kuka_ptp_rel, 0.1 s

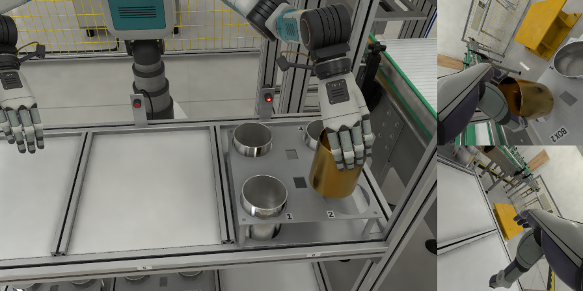R joints 83 55 -66 106 60 -63 15, 630 -199 193, 23 -12 -96, 83 54 13, 93, tips 14 -22 116, 22 116 112, 4 117 116, -13 117 112, -28 113 90. L joints 88 33 -37 46 37 -77 -17, 763 431 240, 1 34 -94, -99 14 4, 88, tips 15 4 123, 21 -100 120, 5 -99 123, -12 -96 120, -28 -94 102. Torso joints 277. Camera 1269 150 733, -73 7 -68, 9 100 1

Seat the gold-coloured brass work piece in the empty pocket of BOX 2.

L: PTP_REL {A1 1.56, A2 -0.79, A3 -0.04, A4 -4.65, A5 -0.32, A6 1.88, A7 -1.84}
L: GRIP(73.4)
